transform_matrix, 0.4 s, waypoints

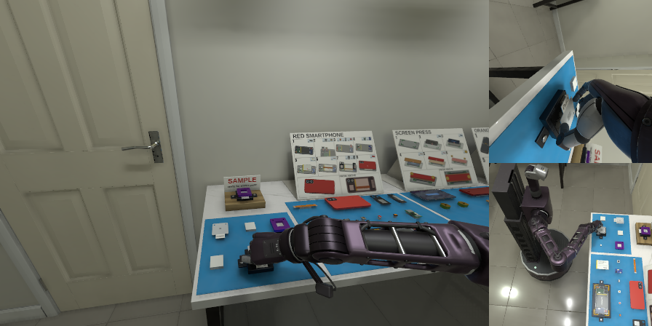R 464 -104 31, 64 -2 -76, 4 100 0, 29, tips 13 12 91, 13 68 92, 5 38 53, -8 36 47, -18 35 43. Base. Camera 143 -16 407, 93 -14 -35, -15 -99 0
matrix: -0.764 0.038 0.644 0.464 0.030 0.999 -0.023 -0.104 -0.645 0.001 -0.765 0.031; gripper: 0.029; thumb: 0.013 0.012 0.091; index: 0.013 0.068 0.092; middle: 0.005 0.038 0.053; ring: -0.008 0.036 0.047; little: -0.018 0.035 0.043
base: 0.000 0.000 0.000

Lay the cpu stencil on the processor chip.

matrix: -0.759 0.029 0.650 0.464 0.023 1.000 -0.018 -0.104 -0.650 0.001 -0.760 0.029; gripper: 0.014; thumb: 0.014 0.021 0.089; index: 0.015 0.057 0.089; ring: -0.008 0.035 0.047
